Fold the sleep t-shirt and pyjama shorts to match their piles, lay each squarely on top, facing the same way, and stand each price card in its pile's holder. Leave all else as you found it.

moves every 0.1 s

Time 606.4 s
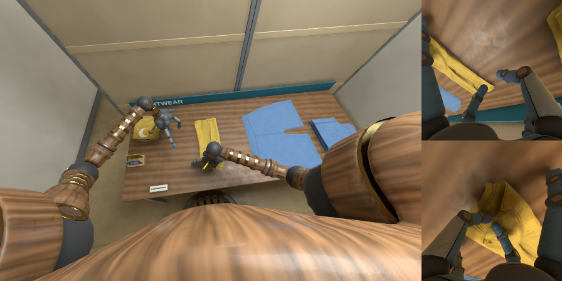C563 R502737331498599511485489598010t500485676i640500662m500514676r360500663e600661285 L436709382533594505407534485035t500527679i646500657m500473679r355500658e371639283

R500501501t500495503m501509506r493500494
R501501501501500500500t500499502m501505503r496500496
R501501501t500505499i498500502m500495497r499500499
R500502501501500500500t500513494i492500506m500483489r504500504
R500502502t500521487m500472479r508500506
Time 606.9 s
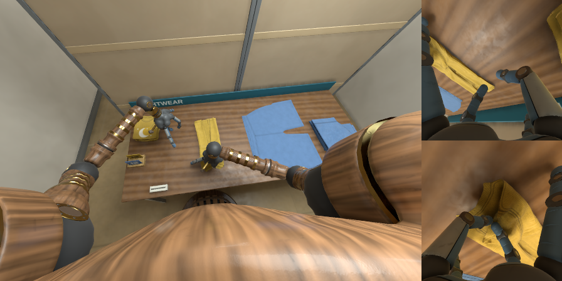C563 R502737332498599512485488598000t500493674i641500662m500507672r357500660e600661285 L436709382533594505407534485035t500527679i646500657m500473679r355500658e371639283

R500501501501500500500t500521486i492500506m500472478
R500500501502500500500i492500506m500476481r509500507
Ri492500505r504500503
R501499501502500501500i492500505r502500501
R500500501502500501500i492500505r501500501
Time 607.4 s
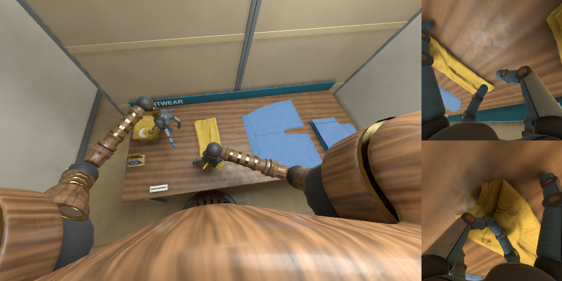C563 R502737334498599515485485598000t500494674i629500670m500507671r371500671e600660285 L436709382533594505407534485035t500527679i646500657m500473679r355500658e371639283

R500500501502500500500i492500505
R500500500502500500500i491500505r498500499
Ri491500504
Ri493500503
hold
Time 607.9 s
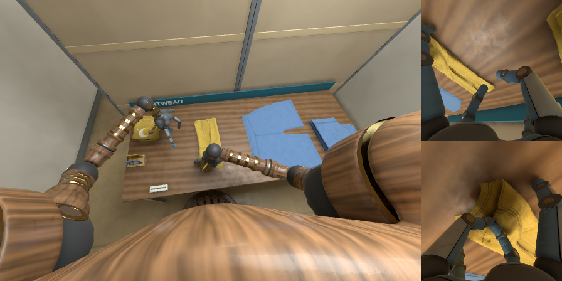C563 R501737334498599517485483597000t500494674i617500676m500507671r371500671e600660285 L436709382533594505407534485035t500527679i646500657m500473679r355500658e371639283

hold
Ri499500501
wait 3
R501499500
Rt500516489m500478484
R501499499t500514490m500480486
Rt500512491i503500499m500483488r499500499
R500498499t500503497i514500492m500494496r493500495
Rt500490503i517500490m500509504r488500491
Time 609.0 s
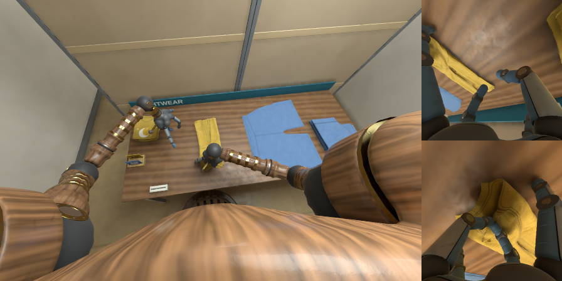C563 R501737334498599517485483597000t500493674i620500675m500507672r369500670e600660285 L436709382533594505407534485035t500527679i646500657m500473679r355500658e371639283

Rt500487505i526500483m500514507r490500492
R501499499r493500494
Rt500491504i512500490m500509505r493500494
Rt500492503m500506502
Rt500492503i503500497m500504502r496500496
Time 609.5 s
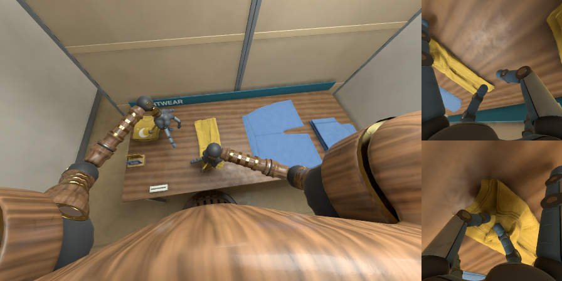C563 R501736334498598517485483597017t500483677i642500661m500520679r355500659e601660285 L436709382533594505407534485035t500527679i646500657m500473679r355500658e371639283

Rt500492503m500504501
Rr499500499
Rt500492504m500502501r495500496
Rt500491504i505500496m500503501r495500496
R501501497t500490504r498500498
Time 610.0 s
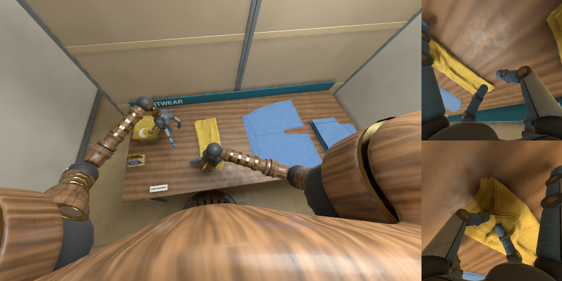C563 R501736334498598517485483597022t500481678i644500660m500523679r354500658e601660285 L436709382533594505407534485035t500527679i646500657m500473679r355500658e371639283

R501500495t500487504i503500497m500505500
R501499494499500500500t500487504r499500499
R501498493t500486503m500507500
R501498492t500487502m500507500
R501497491499500500500t500488501m500505500
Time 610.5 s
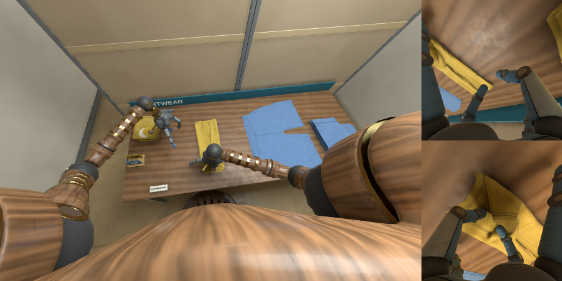C563 R501735331498599516485484597042t500468680i646500657m500529679r355500659e601660285 L436709382533594505407534485035t500527679i646500657m500473679r355500658e371639283

R501497492t500491500m500502500r498500498
R501497494t500497499m500501500
R501497495t500505499
Rt500508499
hold
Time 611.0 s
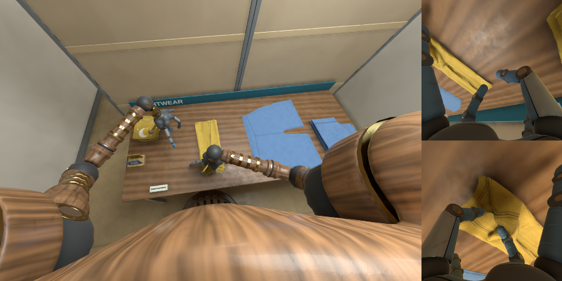C563 R501733328497599515485485598047t500464680i646500657m500532679r356500659e602660285 L436709382533594505407534485035t500527679i646500657m500473679r355500658e371639283

hold
hold
R501500497
R502500496499500500500
R502500495
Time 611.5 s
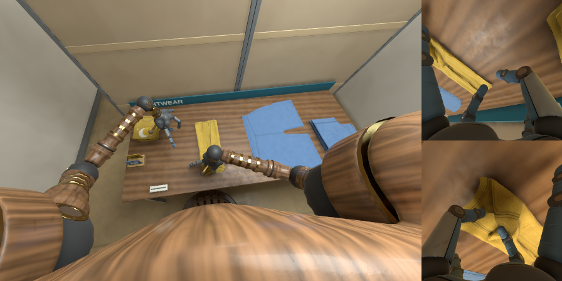C563 R502733328498599514485485598044t500468679i646500657m500532679r356500659e602659285 L436709382533594505407534485035t500527679i646500657m500473679r355500658e371639283

R502500493499500500500
R502500491499500499500
R503500490498500499500
R502500491
R502500493499500500500t500501500
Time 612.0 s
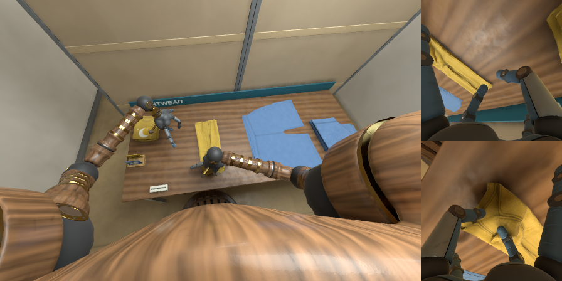C563 R503734323498599512485488598044t500468679i646500657m500532679r356500659e603659285 L436709382533594505407534485035t500527679i646500657m500473679r355500658e371639283

R502500495
R502500496e500502496
hold
hold
hold
hold
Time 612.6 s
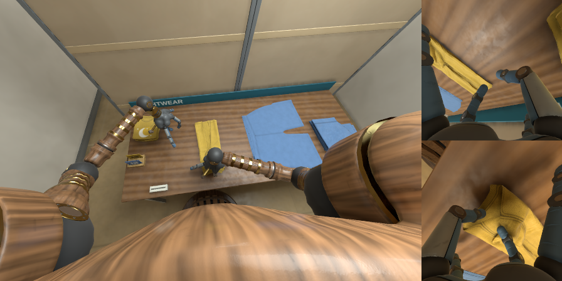C563 R503734322499599512485488598044t500468679i646500657m500532679r356500659e604659284 L436709382533594505407534485035t500527679i646500657m500473679r355500658e371639283

R499500499
R498501499
R497501499
R496502499499500500500
R497503499
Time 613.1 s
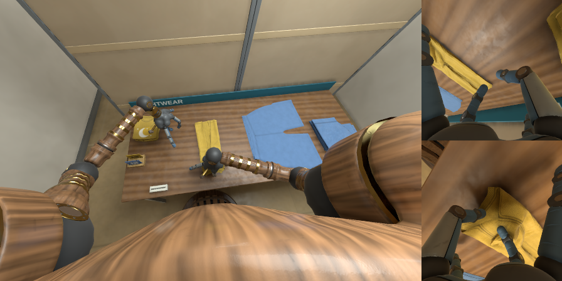C563 R501735322499599511485489598043t500468679i646500657m500532679r356500659e602660283 L436709382533594505407534485035t500527679i646500657m500473679r355500658e371639283

R499503499
R500504499
R500504499
R501504499t500499500
R501504500
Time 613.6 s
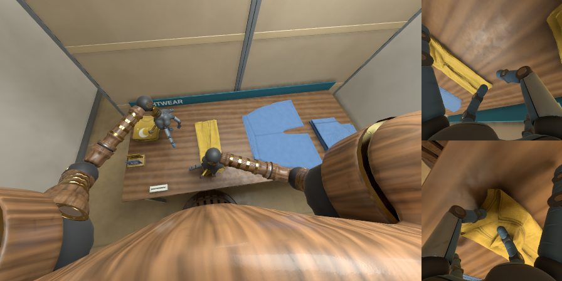C563 R501736322499599510484490598041t500471678i646500657m500532679r356500659e601660284 L436709382533594505407534485035t500527679i646500657m500473679r355500658e371639283

Rt500497501
hold
Rt500496502
R501503500
Rt500496502
hold
R501504500499500500500t500495503
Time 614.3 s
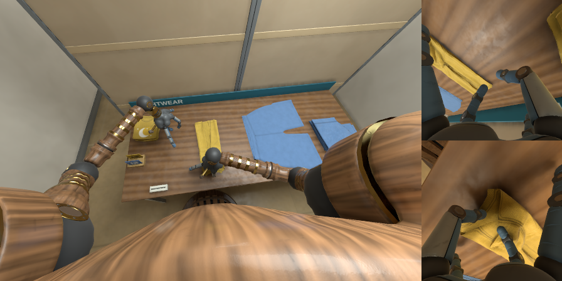C563 R501736322499600509484490598042t500470678i646500657m500532679r356500659e601660284 L436709383533594505407534485035t500527679i646500657m500473679r355500658e371639283

R501504501498500500500
R501504501497500500500t500494503
R501505500498500500500m500501500
R501504500499500499500t500494503
R501504499
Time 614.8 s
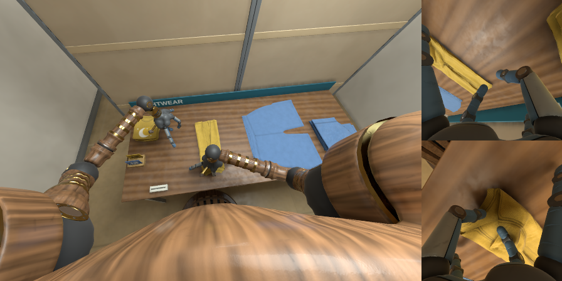C563 R501736322500600504484496599041t500469679i646500657m500531678r356500659e599661284 L436709383533594505407534485035t500527679i646500657m500473679r355500658e371639283

R501504499500500500500t500494503
Rt500493503
hold
Rt500498501m500500501r498500498
R501504499501500500500t500504498i498500502m500494498r499500499
R501504500502500500500t500512495i493500506m500485493r503500502
R501504501t500520490m500473485r505500504
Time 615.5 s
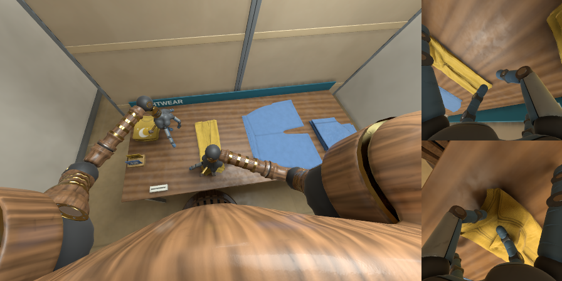C563 R501737322499600505485495599032t500474677i645500659m500526676r358500661e600661284 L436709382533594505407534485035t500527679i646500657m500473679r355500658e371639283

R501502501t500524486i492500506m500467479r507500506
R500500501i492500506m500476484r506500504
R500500501t500509495i492500506m500488493r505500503
R500500501t500510495i492500505m500488493r504500503
R500499501501500500500t500511494i492500505m500486492r508500505
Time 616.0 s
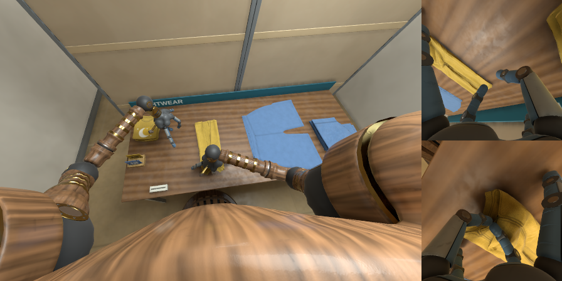C563 R501737323500600506485494599000t500488671i632500668m500505666r368500669e599661284 L436709382533594505407534485035t500527679i646500657m500473679r355500658e371639283

R500499501t500514493i492500505m500486493
R501500501t500514494i493500504m500489496r504500502
R501500502t500510496i501500499m500495500r495500497
R501500502501500501500t500500502i513500491m500505506r486500490
R500500501t500492505i516500489m500512509r486500490
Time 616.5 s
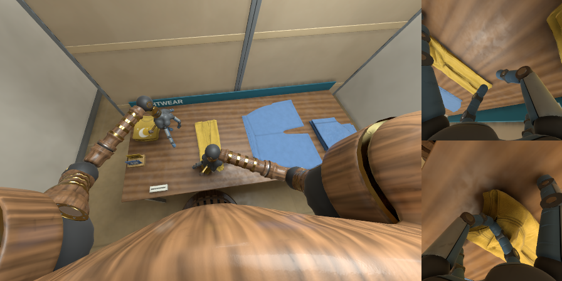C563 R501737325499600507485493599000t500492673i628500670m500506671r369500670e599661284 L436709382533594505407534485035t500527679i646500657m500473679r355500658e371639283

R500500501t500491505i514500490r488500491
R500500501t500491505i509500493m500511507r490500492
R500501501501500500500t500495504i507500495m500505504
R500502501t500500501i503500498m500499499r498500498
R500502501501500500500t500507497i495500504m500488493r503500502
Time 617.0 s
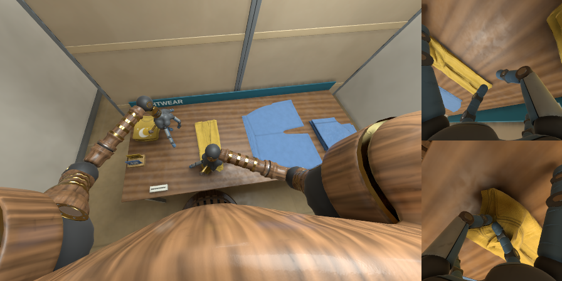C563 R501737326499600508485492598005t500488676i646500658m500513677r355500658e599661284 L436709382533594505407534485035t500527679i646500657m500473679r355500658e371639283

Rt500516491i493500506m500476483r506500505
R500502502501500500500t500521486i492500506m500469476r508500506
R500500502502500500500i492500506r508500506
Rt500519486i492500506r508500506
R501501501502500501500i492500505r508500505
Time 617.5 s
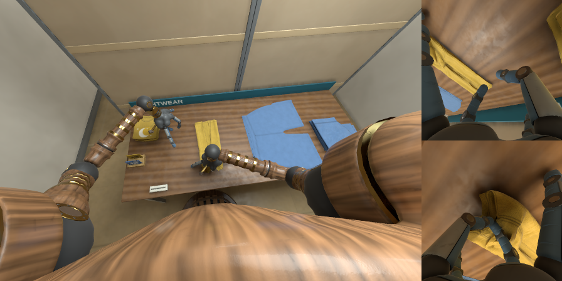C563 R500737327499600510485490598000t500493674i634500667m500506673r365500666e599661284 L436709382533594505407534485035t500527679i646500657m500473679r355500658e371639283

Ri492500505r508500505
R501500500i492500505r508500505
Ri492500505r508500505
Ri492500504r509500505
Rr508500504
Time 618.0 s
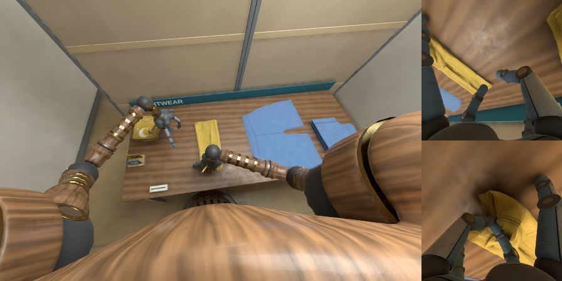C563 R500737327498599511485489598000t500493674i622500674m500506673r377500674e600661284 L436709382533594505407534485035t500527679i646500657m500473679r355500658e371639283

Ri496500502
Ri496500502r504500502
Rr503500501
hold
hold
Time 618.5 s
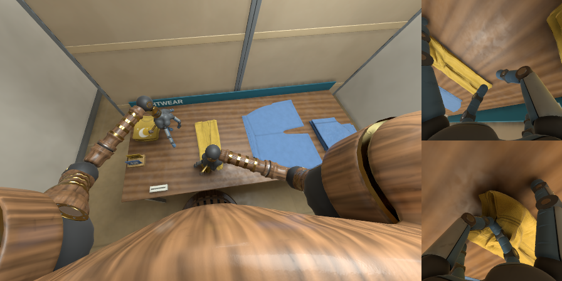C563 R500737327498599511485489598000t500493674i616500677m500506673r385500677e600661284 L436709382533594505407534485035t500527679i646500657m500473679r355500658e371639283

R500498500
R500496501
R501494501499500500500
R501492501
R500491502498500500500
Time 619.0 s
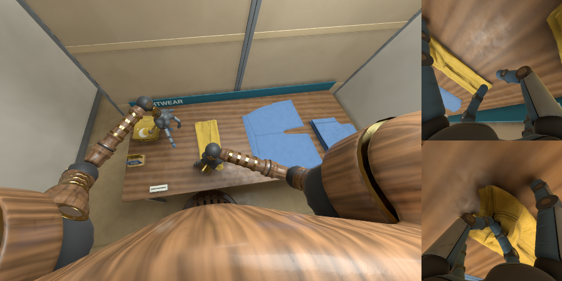C563 R500734328498600510485490598000t500493674i616500677m500506673r385500677e599661285 L436709382533594505407534485035t500527679i646500657m500473679r355500658e371639283

R500490503498500499500
R500488505498500499500
R500486506497500500500t500493505i530500480m500508506r469500481e492503499
R500486507497500500500t500496505m500505506e490504498
R500485508497500499500t500497504
